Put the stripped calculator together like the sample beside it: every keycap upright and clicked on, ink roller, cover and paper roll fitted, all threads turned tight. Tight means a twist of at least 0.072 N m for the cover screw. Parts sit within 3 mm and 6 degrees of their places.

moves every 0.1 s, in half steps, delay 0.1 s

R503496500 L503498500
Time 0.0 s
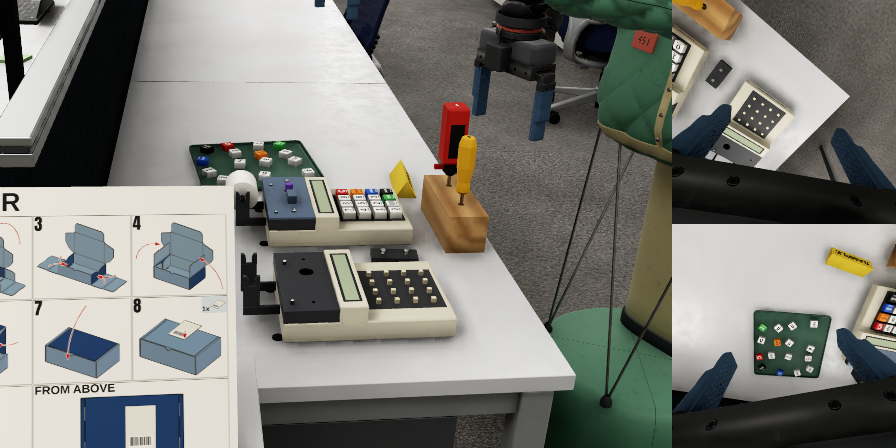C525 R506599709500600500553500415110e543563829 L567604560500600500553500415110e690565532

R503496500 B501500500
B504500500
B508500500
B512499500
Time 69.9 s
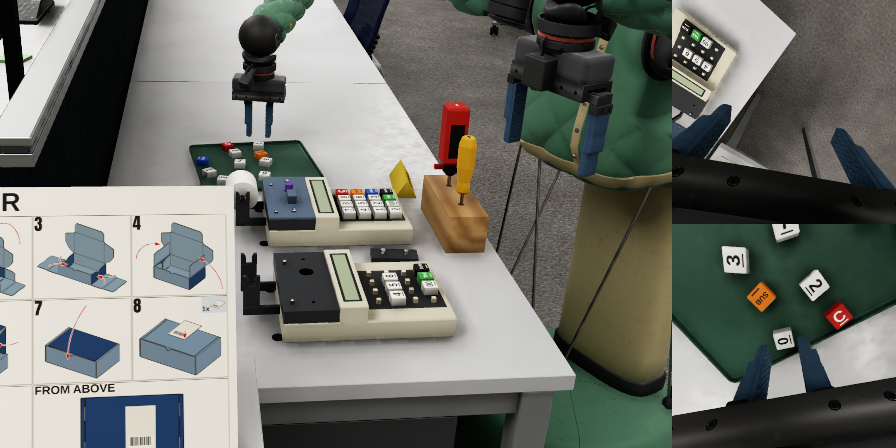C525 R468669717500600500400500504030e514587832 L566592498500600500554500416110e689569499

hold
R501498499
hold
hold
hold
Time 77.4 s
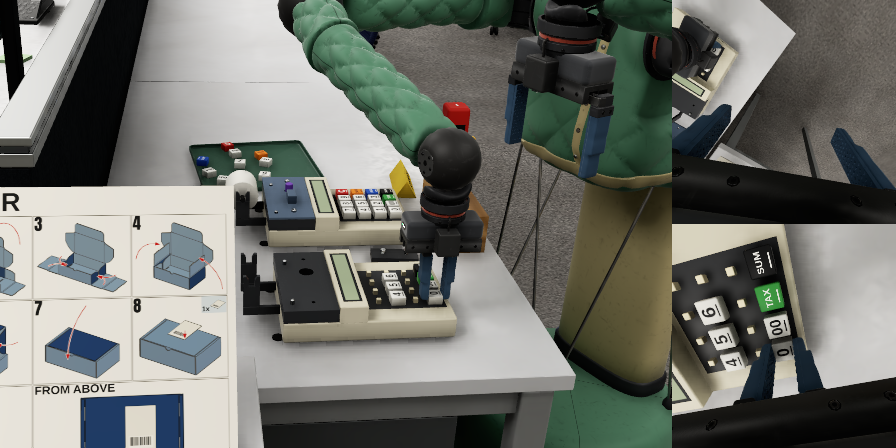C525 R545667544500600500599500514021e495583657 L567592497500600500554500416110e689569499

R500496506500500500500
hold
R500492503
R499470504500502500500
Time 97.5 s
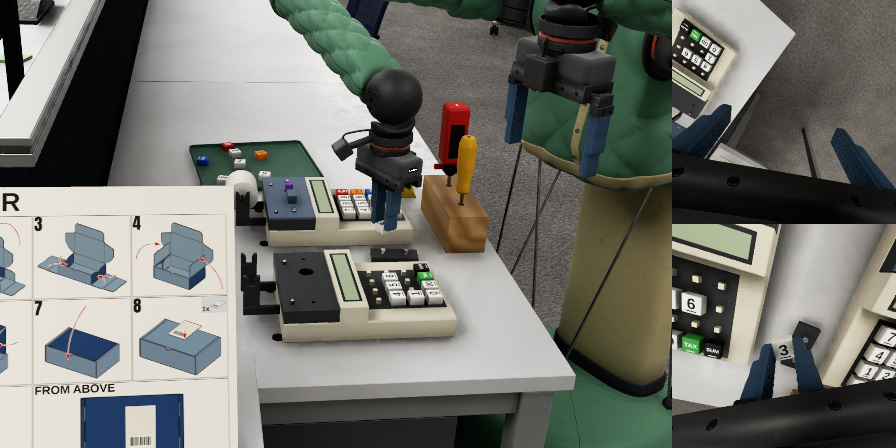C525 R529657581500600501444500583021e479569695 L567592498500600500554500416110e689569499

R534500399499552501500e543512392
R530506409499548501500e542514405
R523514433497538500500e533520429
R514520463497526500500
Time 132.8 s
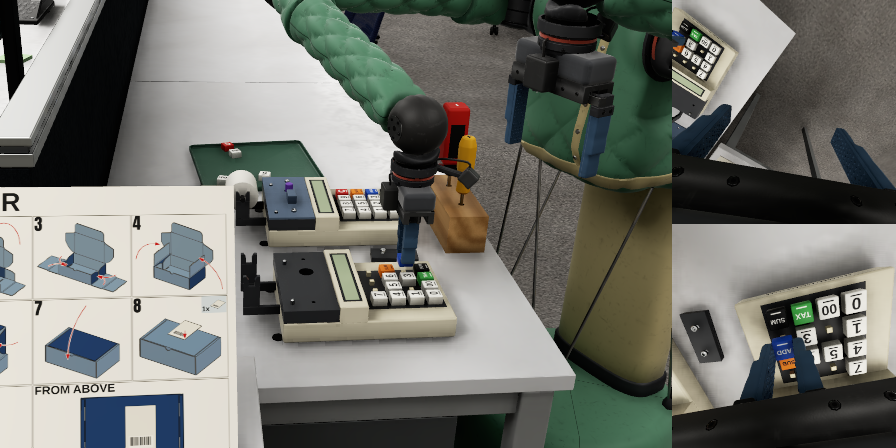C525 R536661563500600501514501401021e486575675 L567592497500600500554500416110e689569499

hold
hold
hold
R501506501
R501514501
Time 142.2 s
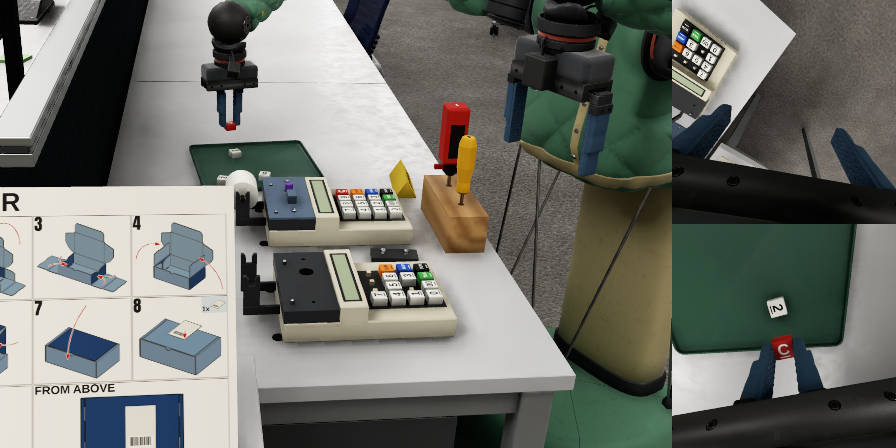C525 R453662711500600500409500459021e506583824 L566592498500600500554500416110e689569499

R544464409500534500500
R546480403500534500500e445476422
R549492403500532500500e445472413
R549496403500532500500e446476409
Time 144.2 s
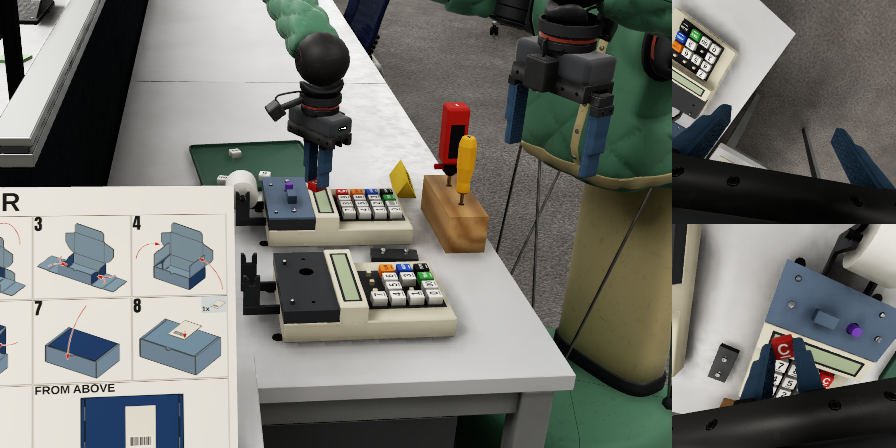C525 R501651606500600501435500576021e474565726 L567592497500600500554500416110e689569499

R549496403497534500500
R548498404499532501500
R547502406499532501500
R548508404500534500500
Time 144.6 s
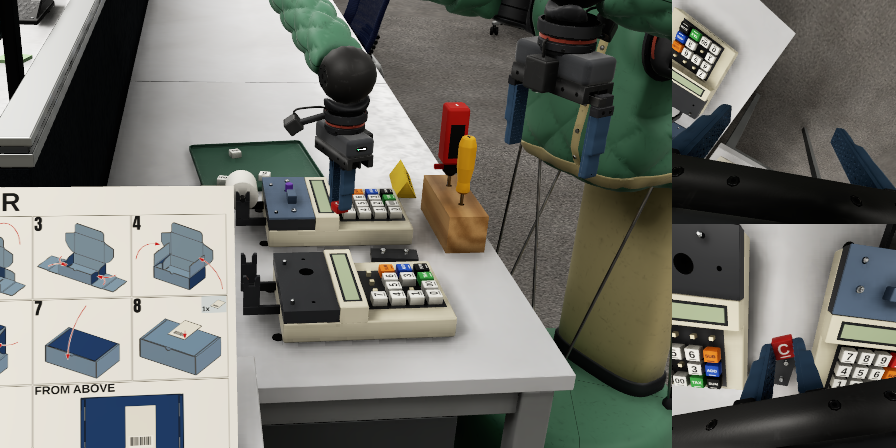C525 R510651587500600500453500588021e478563703 L567592497500600500554500416110e689569499

R544520412500534500500
R538532420499532501500
R523540450497522500500e523532433
R514540477497516500500
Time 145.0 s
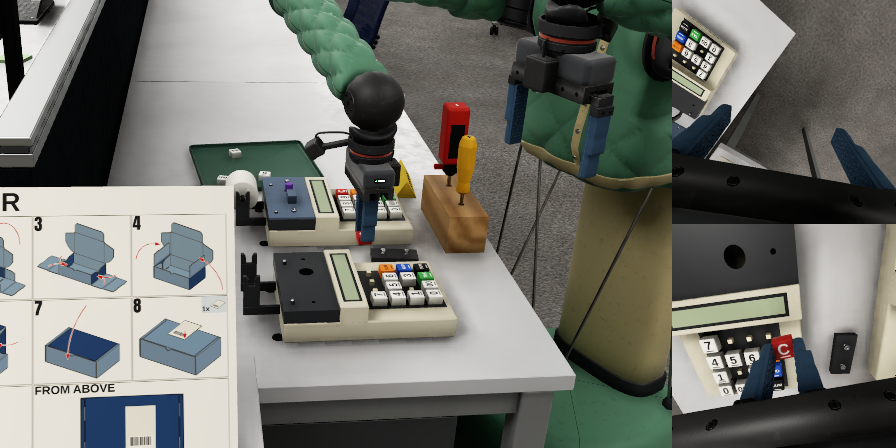C525 R520655565500600501479499598021e484567682 L567592497500600500554500416110e689569499

R504522496
hold
hold
hold
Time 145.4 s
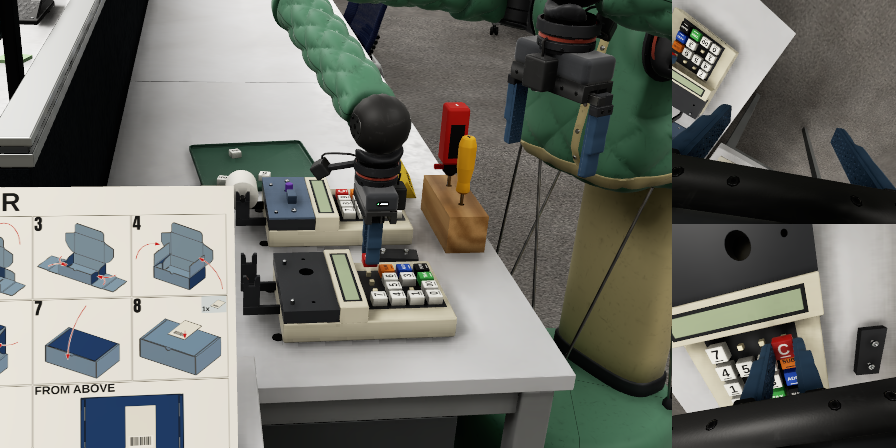C525 R522661561500600500486500599021e485569678 L566592498500600500554500416110e689569499

R501508501
R501516501
R500518503
R500516503
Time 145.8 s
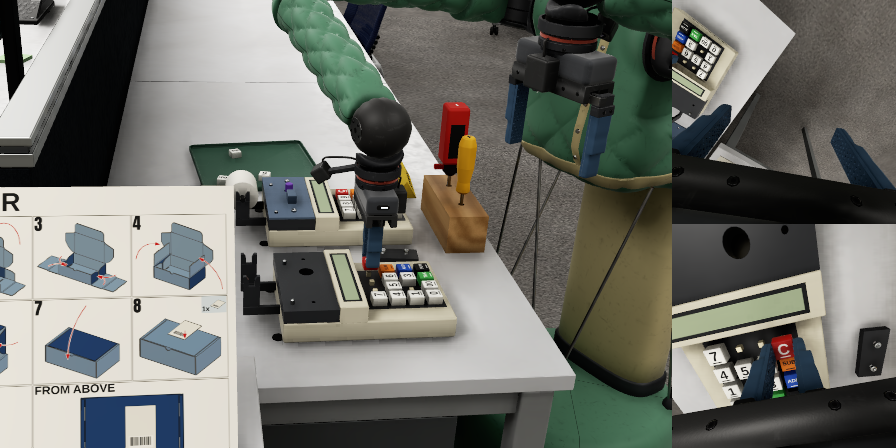C525 R522663561500600500486500599021e485570677 L567592497500600500554500416110e689569499

R500518503
R501518501
R501512501
R501512501
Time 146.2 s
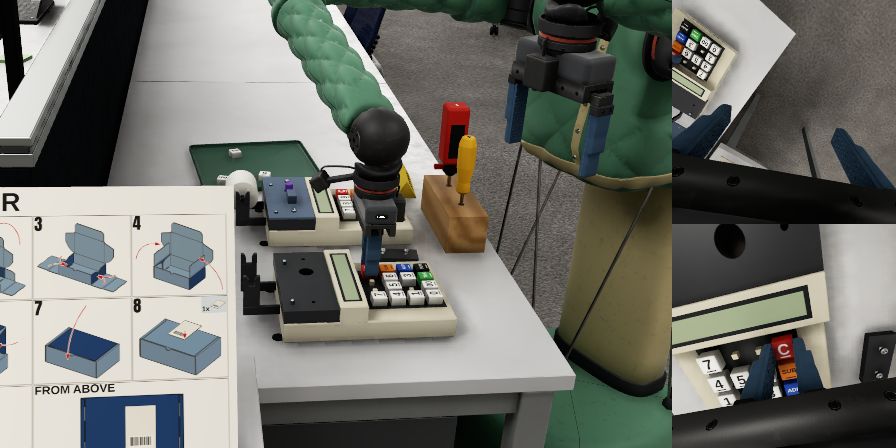C525 R522666561500600500486500599021e485572677 L567592498500600500554500416110e689569499

hold
hold
R500504503
R500498503500500500510
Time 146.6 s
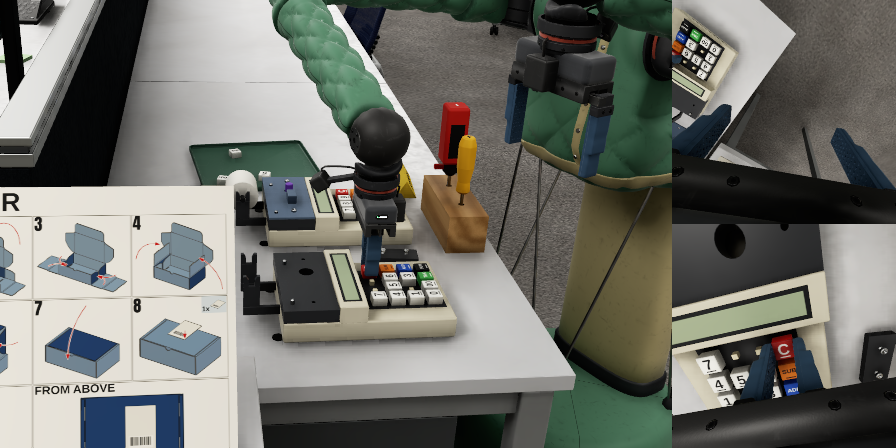C525 R522666561500600500486500599021e485572677 L567592498500600500554500416110e689569499

R501496501500500500509
hold
hold
R501490504
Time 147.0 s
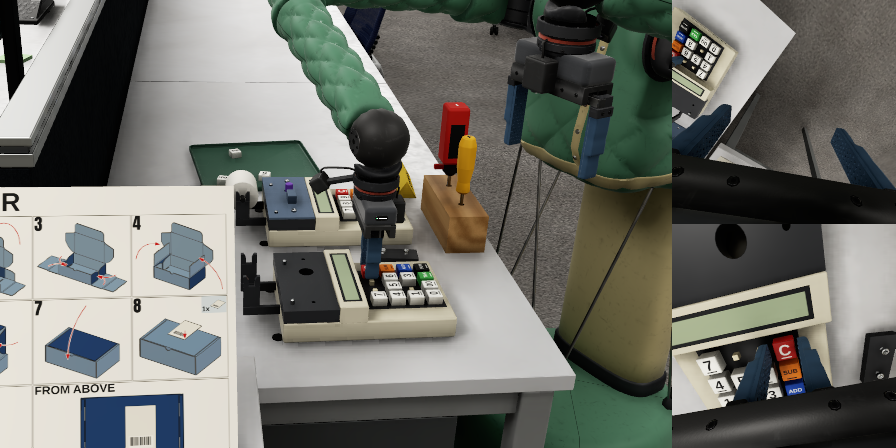C525 R522666561500600501486499599030e485572677 L566592497500600500554500416110e689569499

R499470507500498500500
R495450517500492500500
R482444544500482500500
R470452574500474500500
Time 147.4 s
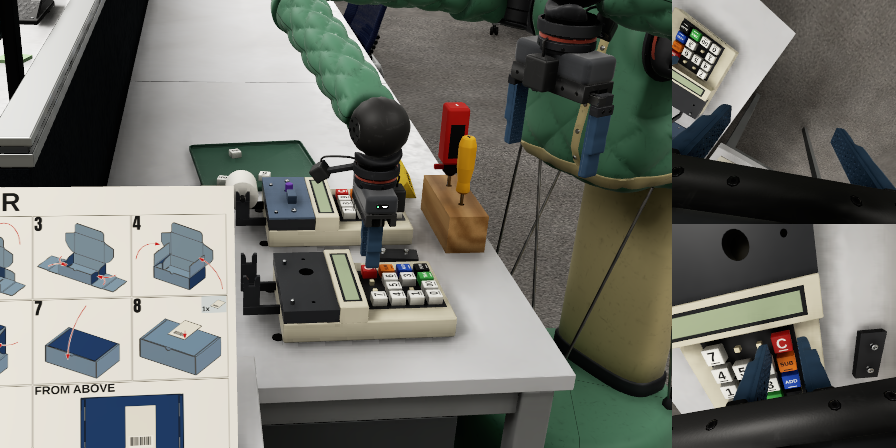C525 R521661563500600500484500599030e485569679 L567592497500600500554500416110e689569499

R461466593499470499500e472488581
R458480598500470500500
R458492598500470500500
R461496598500470500500
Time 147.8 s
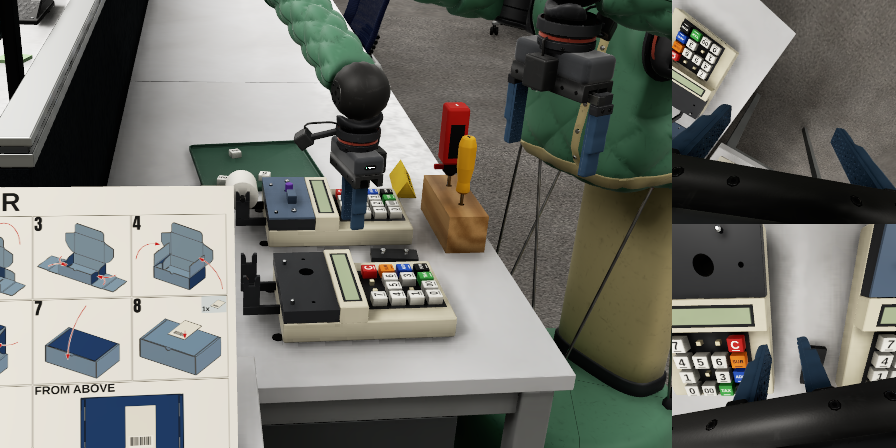C525 R514654580500600500464500593030e479565698 L567592498500600500554500416110e689569499

R459498600501470499500
R458498598501470499500e486504589
R458498598500470500500
R459496600501470501500
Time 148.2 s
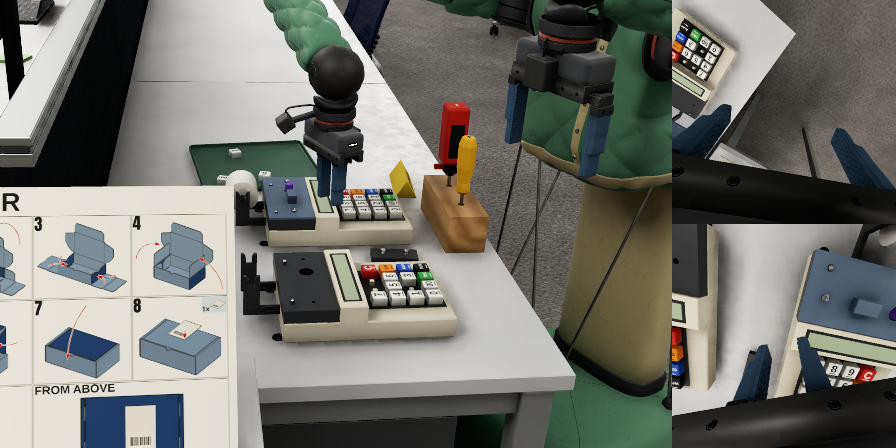C525 R505654601500600500443500582030e475565720 L567592498500600500554500416110e689569499

R459498600501470501500
R459498600500470500500
R459498600500470500500e504510596
R458498598500470500500e509510595
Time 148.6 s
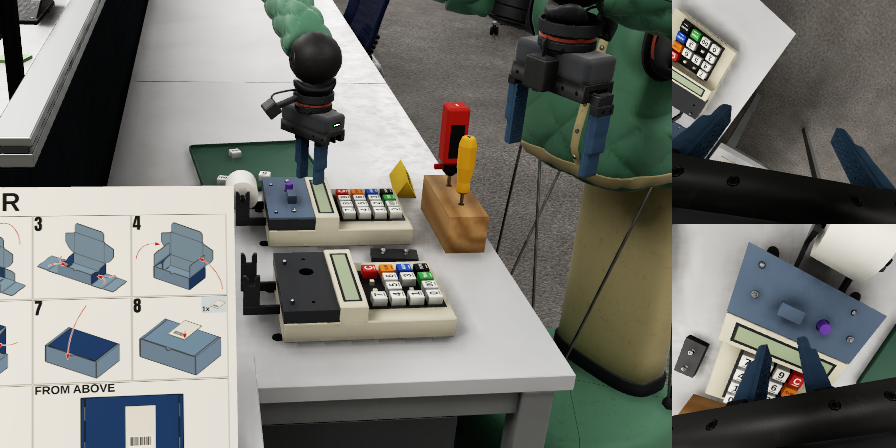C525 R496654623500600500426500567030e474567744 L567592498500600500554500416110e689569499

R458498598501470499500e513512593
R459498600501470499500e517514592
R459498600501470501500
R459500600501470501500
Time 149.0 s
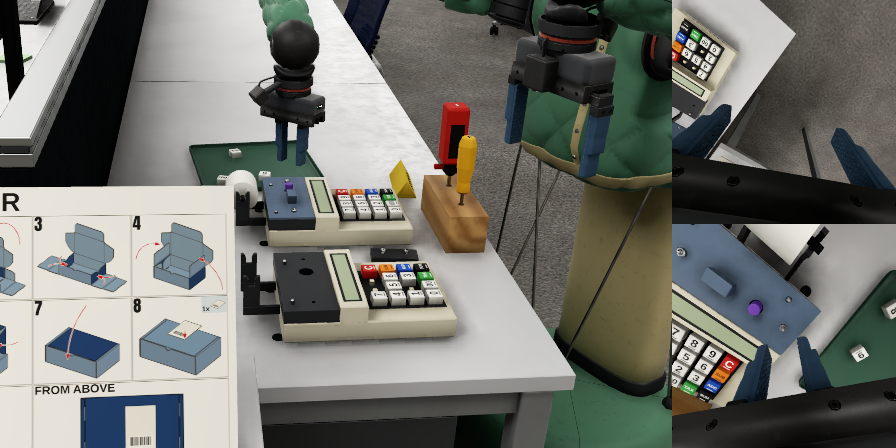C525 R487654644500600500413500549030e477568766 L567592498500600500554500416110e689569499

R459510597500470500500
R459522594500470500500e527526579
R465542585500470500500e524528562
R473558566500472500500e516526544
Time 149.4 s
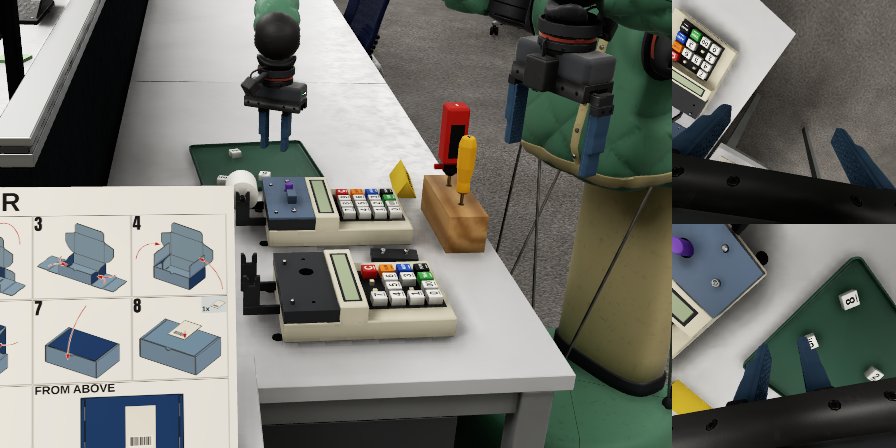C525 R478656664500600500404500528030e484573788 L567592498500600500554500416110e689569499

R484560543500478500500
R493544518501486501500
R500524506
R501506501500498500500
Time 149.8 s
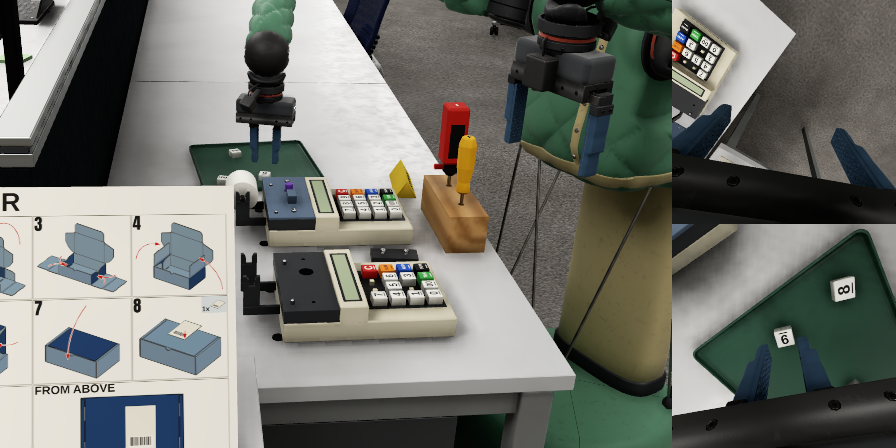C525 R474668674500600500401500512030e487578795 L567592498500600500554500416110e689569499

R501498501
hold
hold
hold
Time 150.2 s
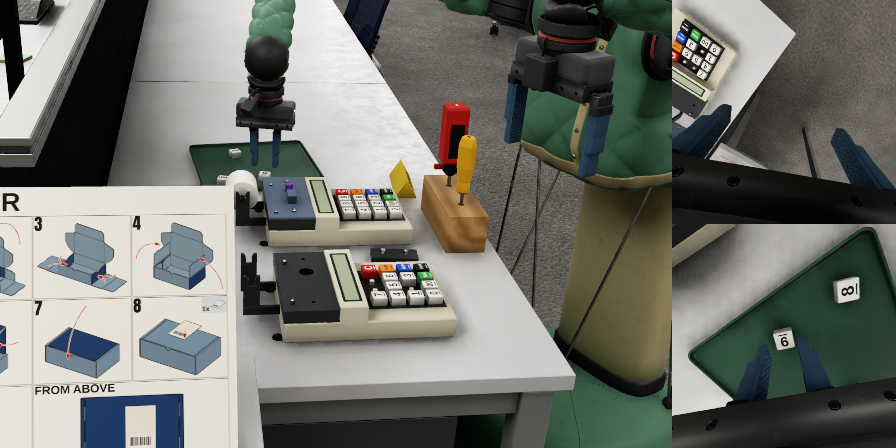C525 R474669674500600500401500511030e487578795 L567592498500600500554500416110e689569499

R500498500
R501498499
hold
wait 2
R500510503
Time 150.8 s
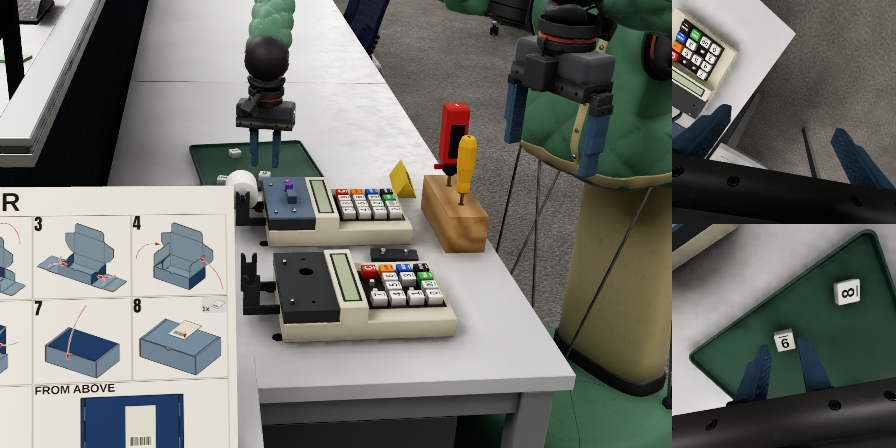C525 R474669673500600500401500511030e487578794 L567592498500600500554500416110e689569499

R500522503
R500522503
R501516501
R501508501
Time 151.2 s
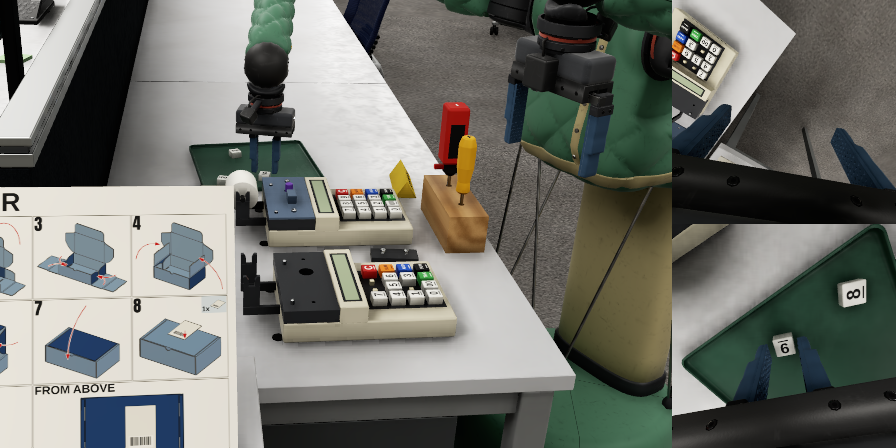C525 R474673674500600500401500511030e486579794 L567592498500600500554500416110e689569499

hold
hold
R501498501500500500470
hold
hold
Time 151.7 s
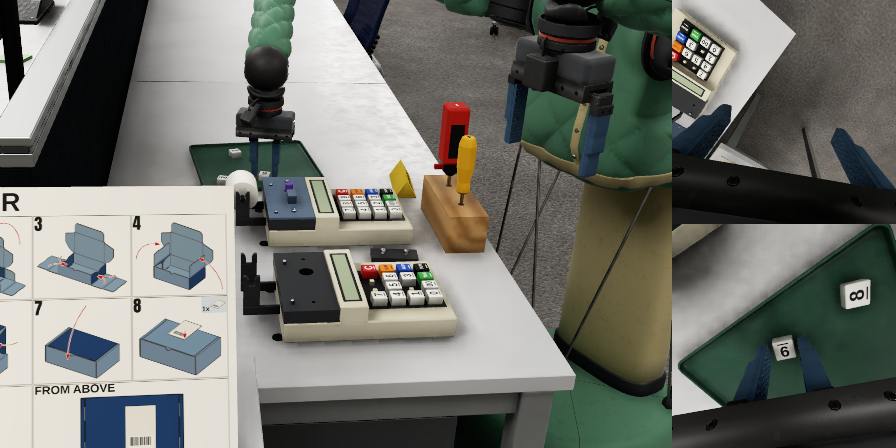C525 R474674674500600500401500511030e486580794 L567592498500600500554500416110e689569499

hold
R501484501
R501460501500498500500
R504432493500488500500e498474493
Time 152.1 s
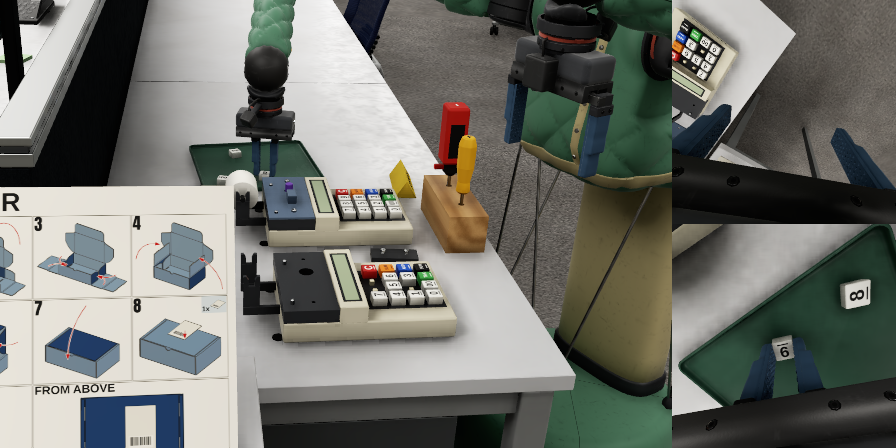C525 R474673674500600500401500511021e486580794 L567592498500600500554500416110e689569499

R510412479500474500500e494464480
R520412456500464500500e484466456
R530432434500462500500e475466434
R537452416500460500500
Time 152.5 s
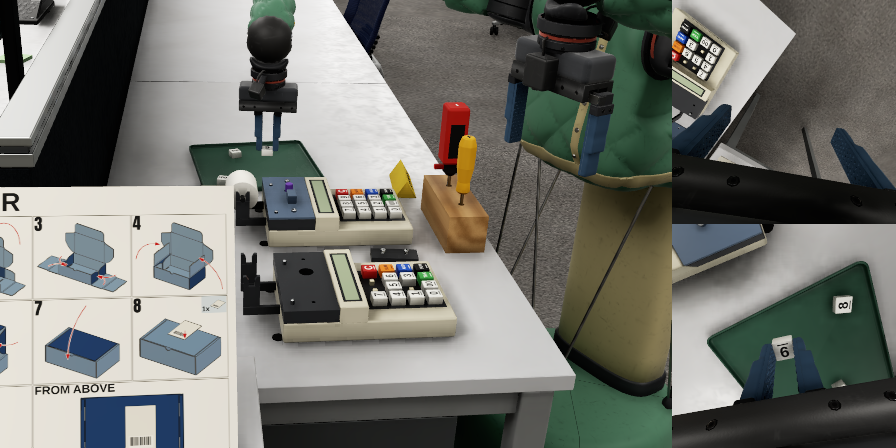C525 R476657669500600500400500494021e486573791 L567592498500600500554500416110e689569499

R539472407500460500500
R539486405500462500500
R542494402499462499500e470488385
R542498405499462499500
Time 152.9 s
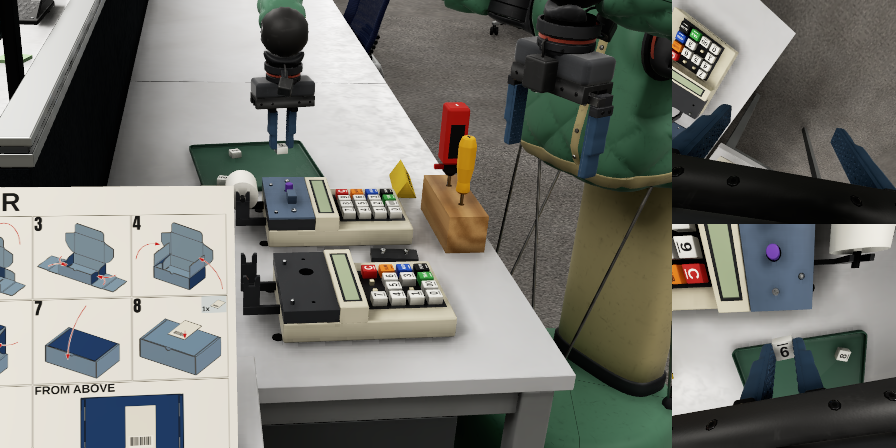C525 R484650649500600501406500465021e479568772 L566592497500600500554500416110e689569499

R544496403499460501500
R541496406499460501500
R541498406499462499500e488502386
R541498403499462499500e492502384
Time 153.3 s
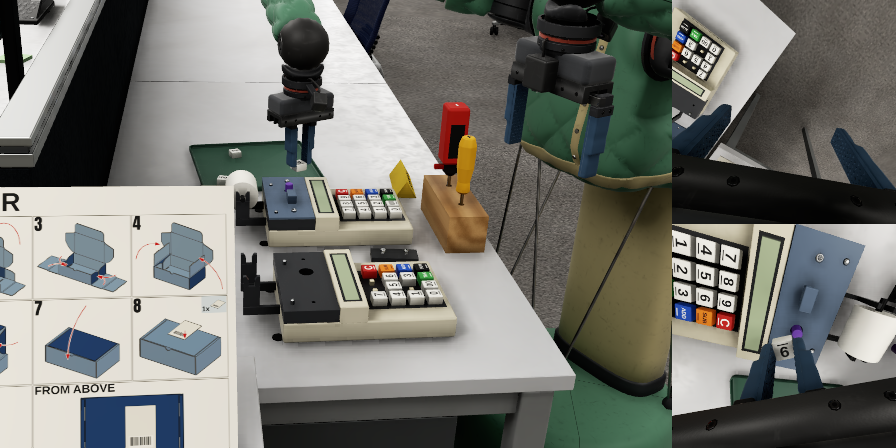C525 R493650628500600501420500440021e475566750 L567592497500600500554500416110e689569499

R542496402499462501500e498504381
R544498403499460501500e502510383
R542498405497460500500e507512390
R541498406499462499500e510516392
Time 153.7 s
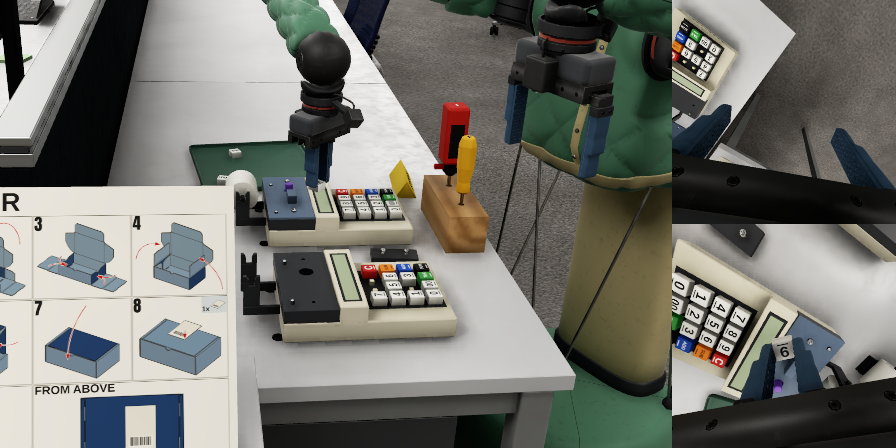C525 R502650606500600501441501419021e474566726 L567592497500600500554500416110e689569499

R541498406500462500500e514518391
R541496403499460501500e519516388
R542496402497460500500e525518388
R542500402499462499500e529520389
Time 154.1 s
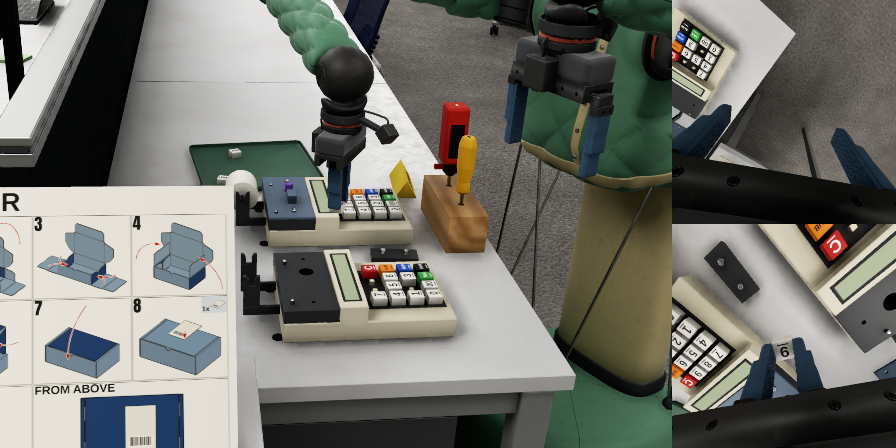C525 R510651585500600501466501406021e477567704 L567592498500600500554500416110e689569499

R541504406500462500500
R539514407499462501500
R538528415497462500500
R529538436497468500500
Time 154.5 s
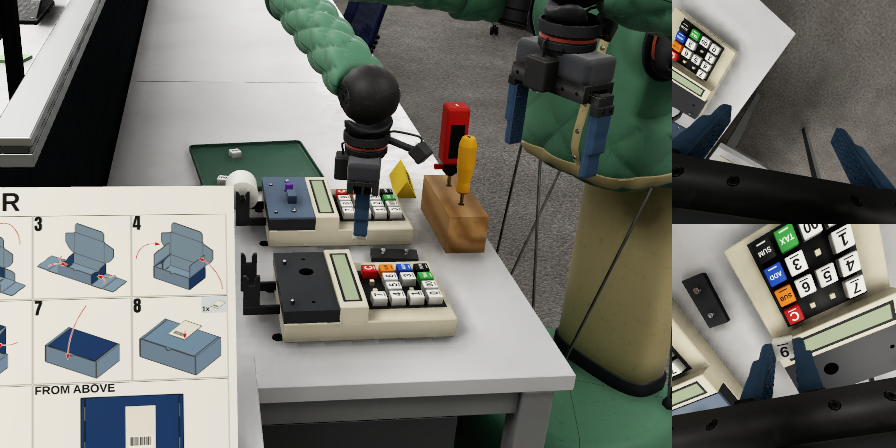C525 R519652564500600501495501400021e483570682 L567592497500600500554500416110e689569499

R516540466499476501500
R505530489499486501500
R500512500
hold
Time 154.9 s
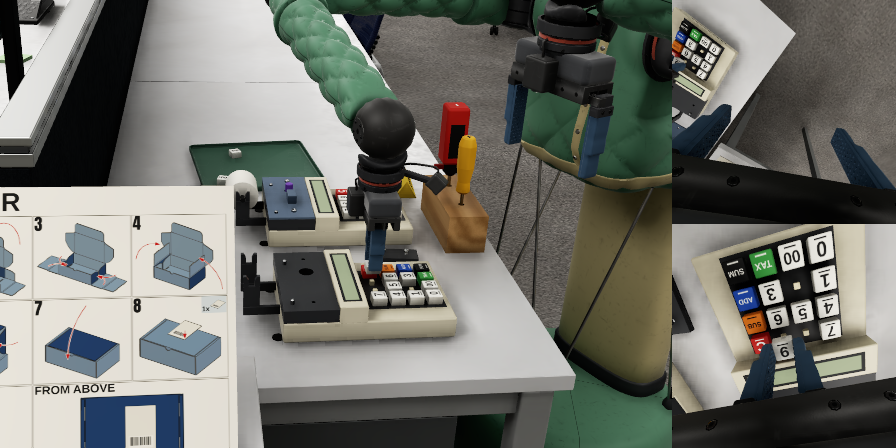C525 R523661554500600500513501401021e487577673 L567592497500600500554500416110e689569499

hold
hold
R501498501
hold
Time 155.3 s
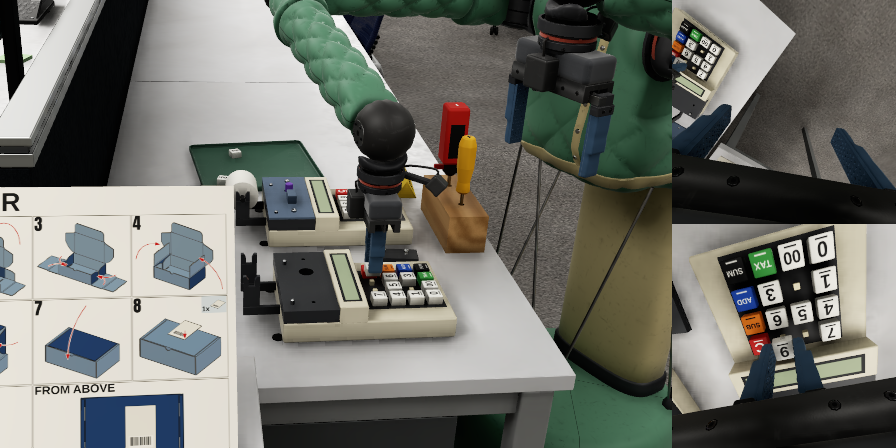C525 R523661554500600500514500401021e487577673 L567592498500600500554500416110e689569499

R501506504
R501512504
R503514503
R501510501
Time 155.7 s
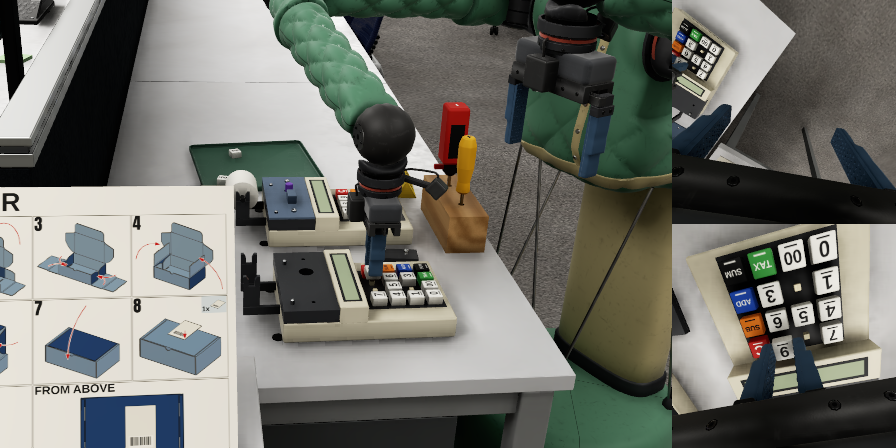C525 R523663554500600500513500401021e487578673 L567592498500600500554500416110e689569499

R500506503
R500502503
hold
R501500501
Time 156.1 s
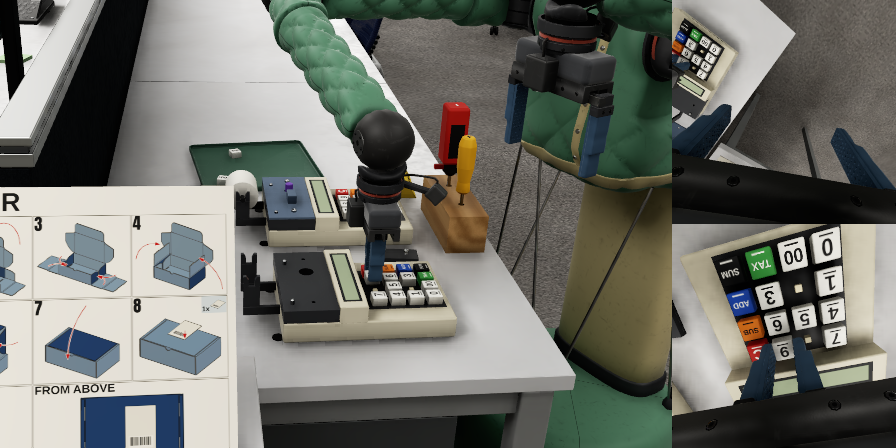C525 R523665554500600500513500401021e487579672 L567592498500600500554500416110e689569499

hold
hold
R501496501499500499510
R501496501499500499507
hold
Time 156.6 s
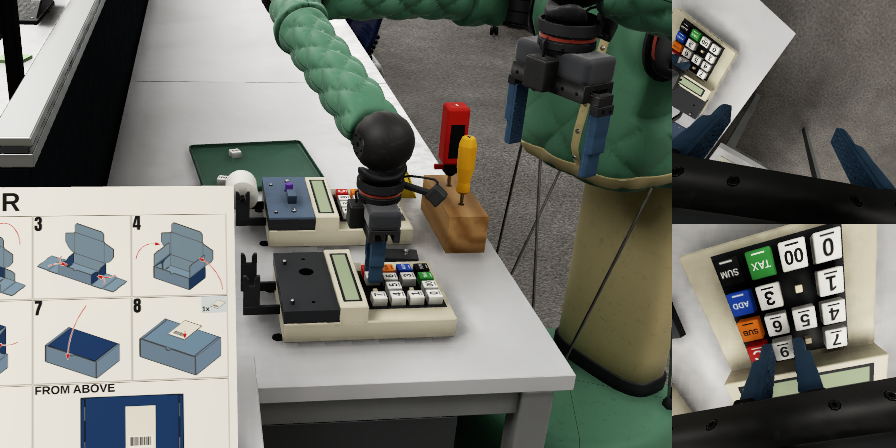C525 R523665554500600500513500401021e487579672 L567592498500600500554500416110e689569499

hold
hold
R500490503
R500486503500500500485
R500488503
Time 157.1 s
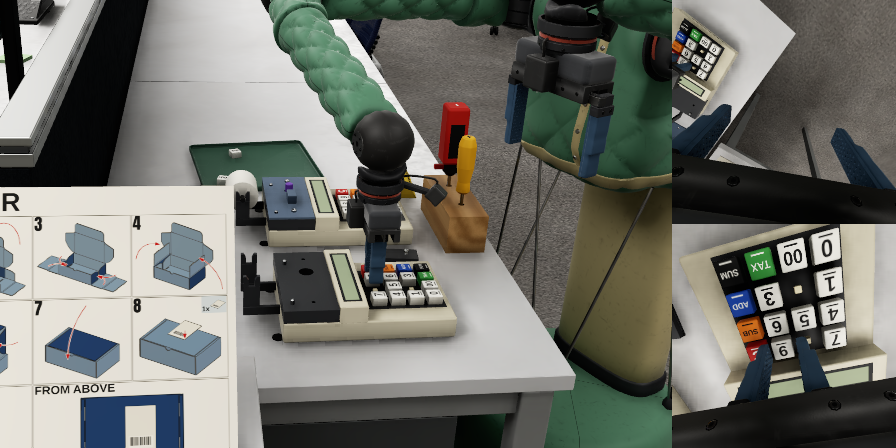C525 R523665554500600500513500401028e487579673 L567592498500600500554500416110e689569499

R500496503
R500506503
R500514503
R500514503
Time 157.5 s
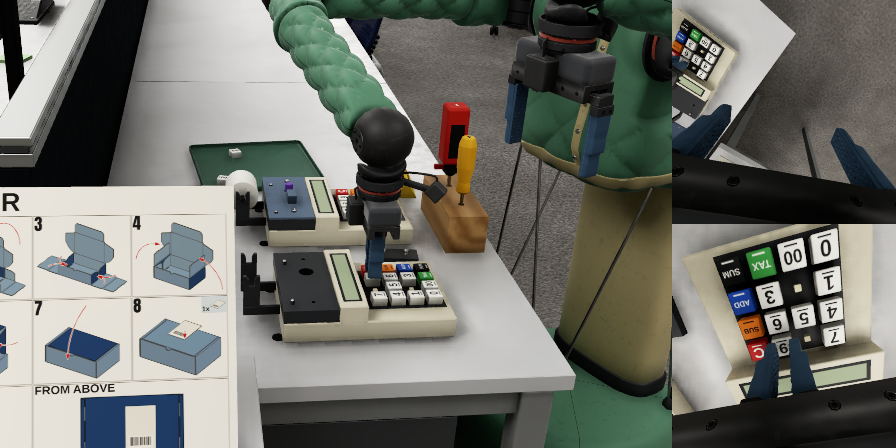C525 R523664554500600500513500401013e487579673 L567592498500600500554500416110e689569499

R500514503
hold
hold
R500502503
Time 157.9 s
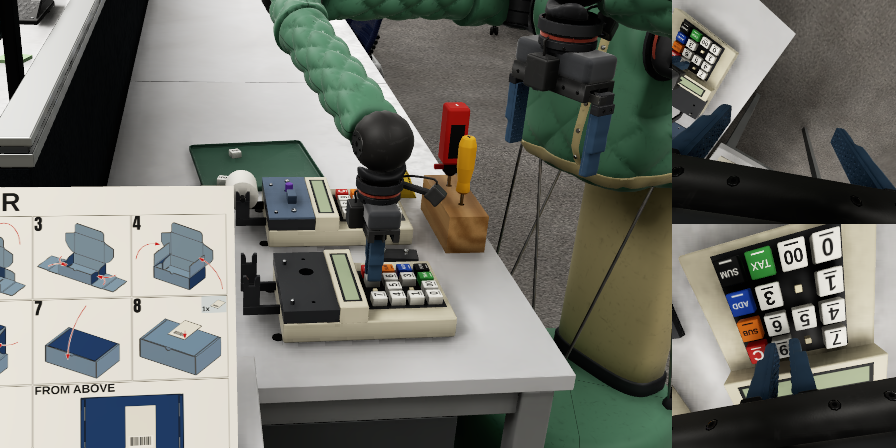C525 R523665554500600500513500401013e487580672 L567592498500600500554500416110e689569499

R500486503e504498493
R497462506e503484497
R493438516499502501517e499472507
R481428540499504501500
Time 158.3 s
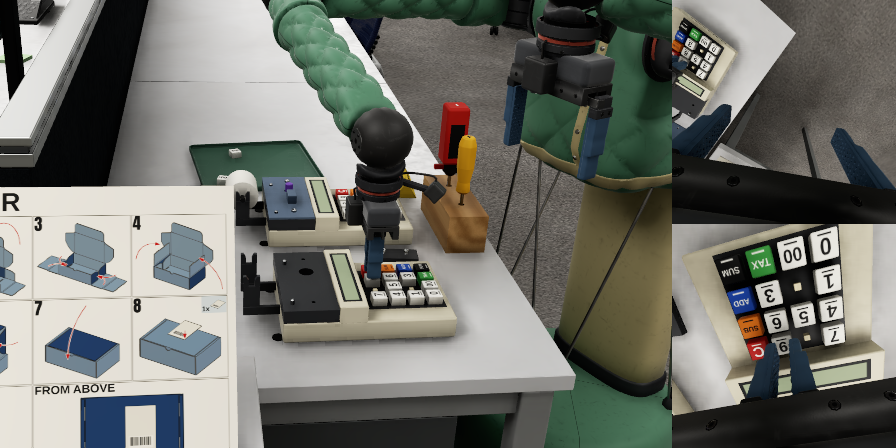C525 R522662554500600500513500401013e487577673 L566593497500600500554500416110e689569499

R463432564500506500500
R452452581
R445470589500504500500
R444488593500506500500e472500584
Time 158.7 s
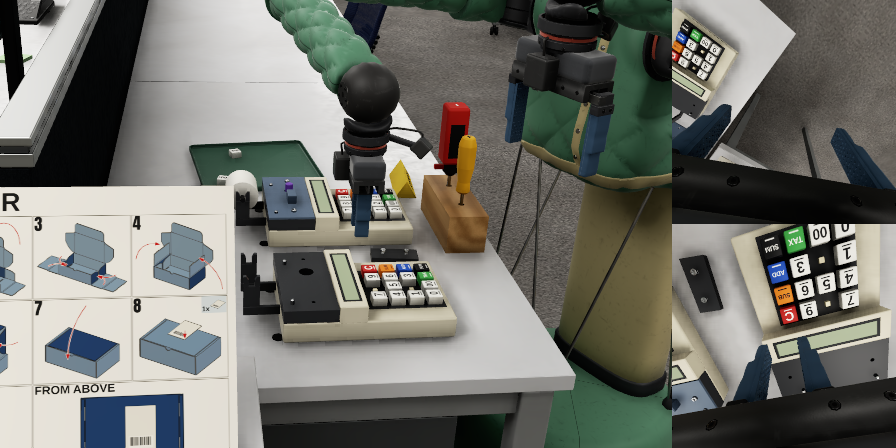C525 R515649566500600500510500401030e482570687 L567592498500600500554500416110e689569499

R442494594501506499500e475502587
R442496594501506499500e479502585
R442496594500506500500e482506585
R444498596500506500500e484508588
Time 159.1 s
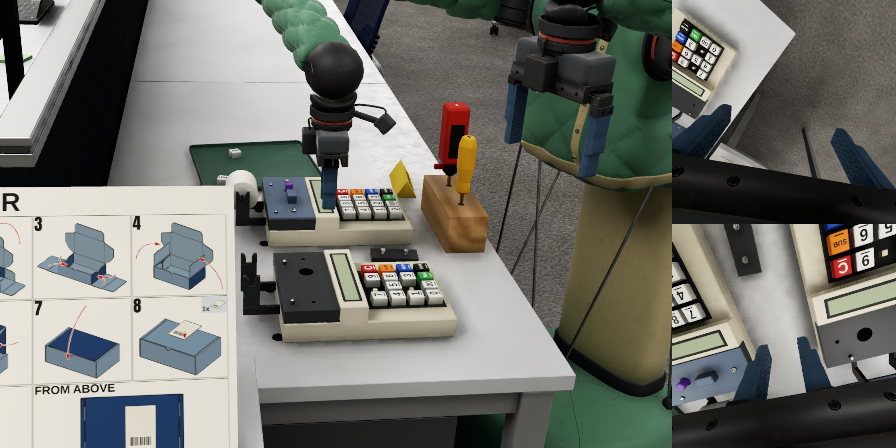C525 R503648586500600500506500400030e476568707 L567592498500600500554500416110e689569499

R444498596e489506586
R442498594500504500500
R442498594501506501500
R444498593501506501500
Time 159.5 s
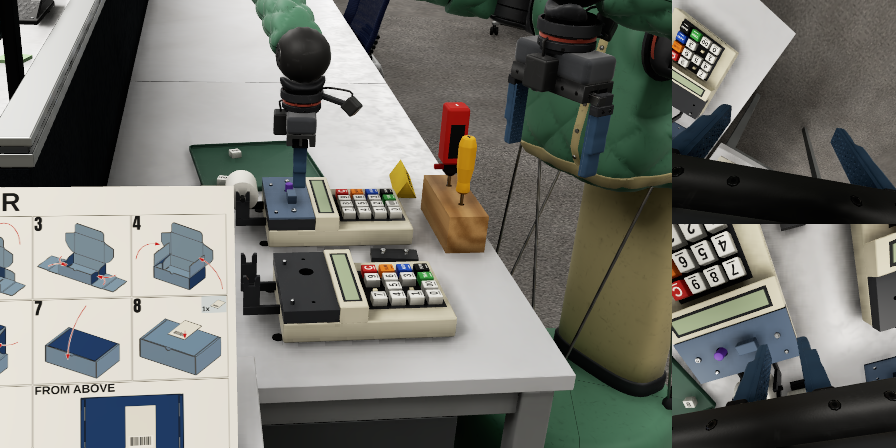C525 R491648606500600499503499400030e473568730 L567592498500600500554500416110e689569499

R444496593500504500500
R444496596501506499500e506508586
R444498593501506499500e508508578
R445498591500504500500e511508578
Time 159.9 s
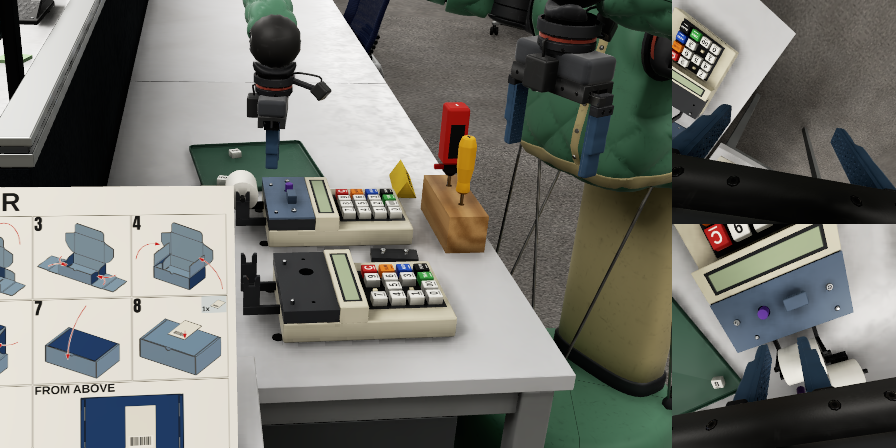C525 R479648626500600500498500400030e474570751 L567592498500600500554500416110e689569499

R442500597500504500500
R444500593500506500500
R442508594501506501500
R446524587501506501500e517518561
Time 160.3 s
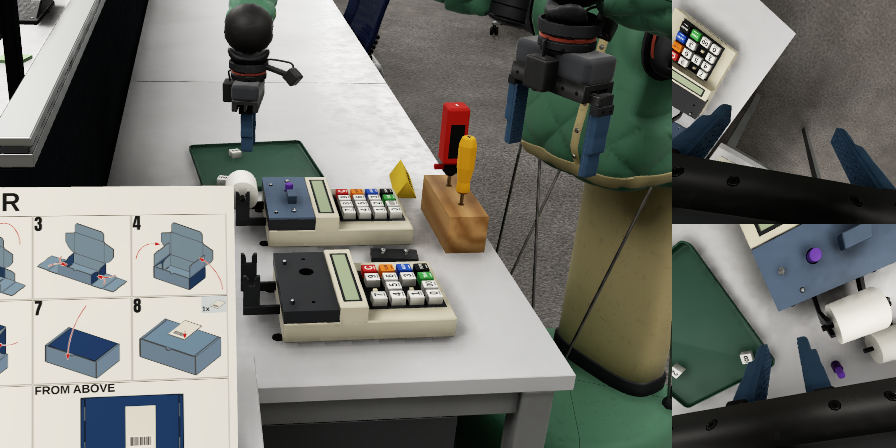C525 R468648643500600500495500400030e478572771 L567592498500600500554500416110e689569499

R452542581e515522551
R463562564500504500500e509530534
R474576547500506500500e502536513
R483570526e496532496
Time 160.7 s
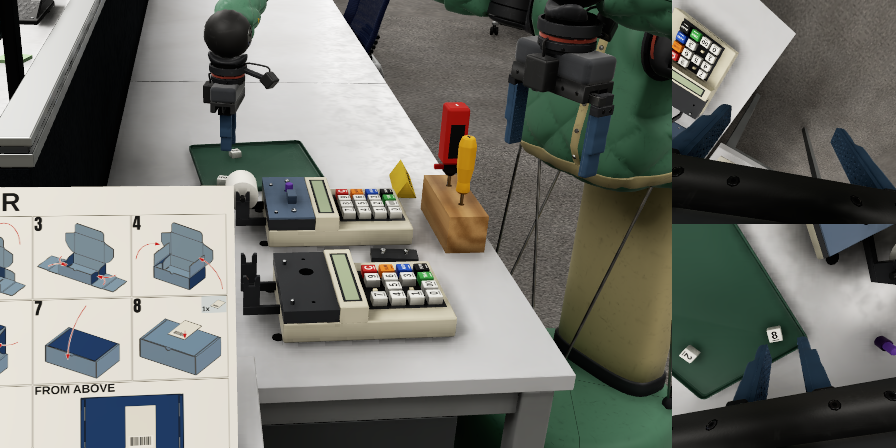C525 R456657662500600500491500400030e482576784 L567592498500600500554500416110e689569499

R493554513e494522489
R500524503e494510486
R503504503500502500500e496506490
hold
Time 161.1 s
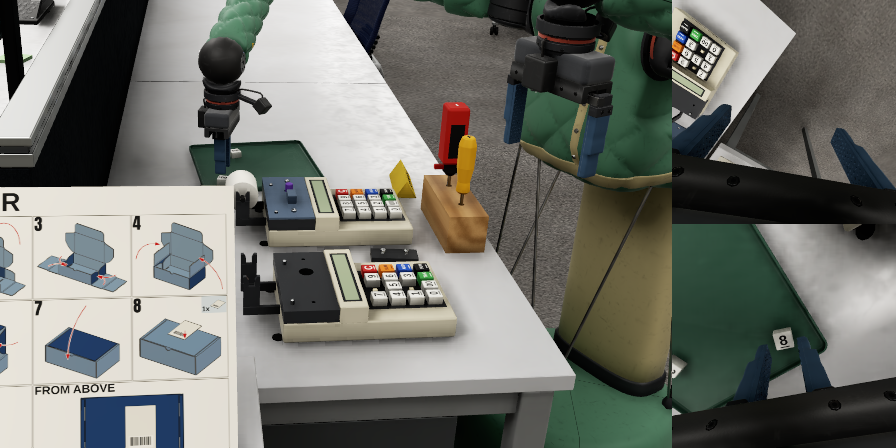C525 R454669666500600500489500401030e482581785 L566592498500600500554500416110e689569499

R501498501
R501500501
R501510501
R501520501
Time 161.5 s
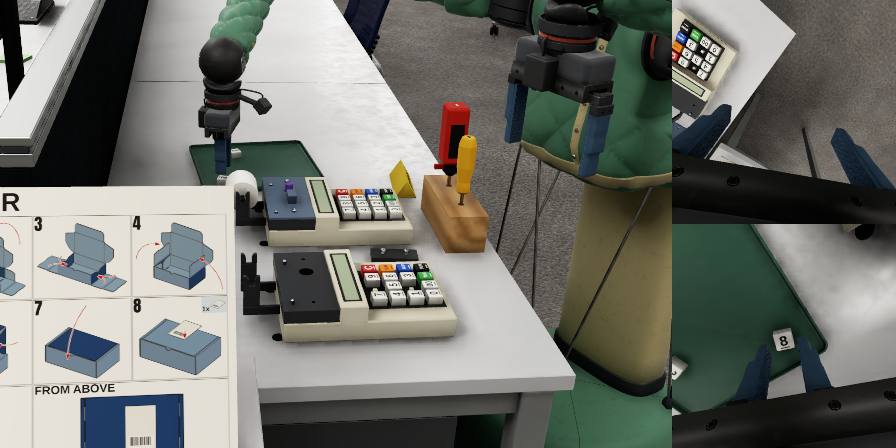C525 R454669666500600500489500401030e482581785 L567592498500600500554500416110e689569499

R501522501
R501516501
R501508501
R500502503499500501470
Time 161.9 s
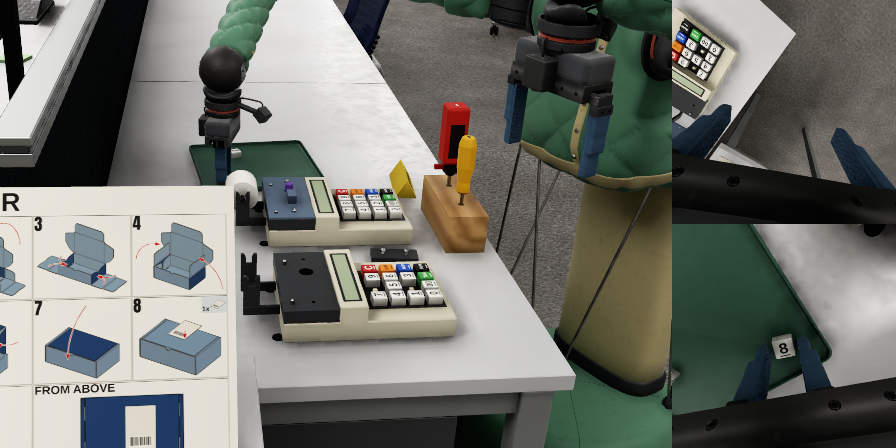C525 R454674666500600500489500401030e482583784 L566592498500600500554500416110e689569499

hold
hold
hold
R501492501
